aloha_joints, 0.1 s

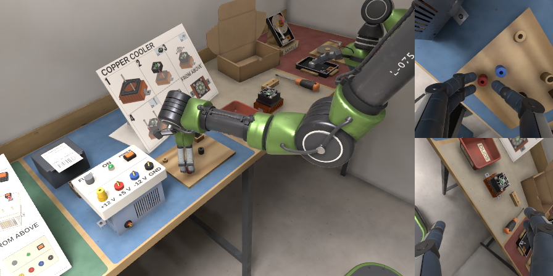R joints -14 -3 116 20 -112 31, 491 -79 172, 57 14 -81, 80 -30 51, 126, tips 0 -75 146, 12 74 147, -12 74 147. L joints 26 18 71 34 -72 112, 572 401 43, -4 3 -100, 81 -59 -5, 24, tips 0 21 145, 12 -20 147, -12 -20 147. Torso joints 781. Base. Camera -64 722 703, 66 -41 -63, -57 -82 -7
[0.451, 0.307, 1.239, 0.594, -1.261, 1.955, 0.19, 0.000, 0.021, 0.145, 0.012, -0.020, 0.147, -0.012, -0.020, 0.147, -0.252, -0.046, 2.032, 0.348, -1.963, 0.547, 1.00, 0.000, -0.075, 0.146, 0.012, 0.074, 0.147, -0.012, 0.074, 0.147, 0.781, 0.000, 0.000, 0.000]

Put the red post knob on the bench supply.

[0.451, 0.312, 1.197, 0.601, -1.230, 1.931, 0.19, 0.000, 0.022, 0.146, 0.012, -0.020, 0.147, -0.012, -0.020, 0.147, -0.252, -0.047, 2.032, 0.348, -1.963, 0.547, 1.00, 0.000, -0.075, 0.146, 0.012, 0.074, 0.147, -0.012, 0.074, 0.147, 0.781, 0.000, 0.000, -0.001]
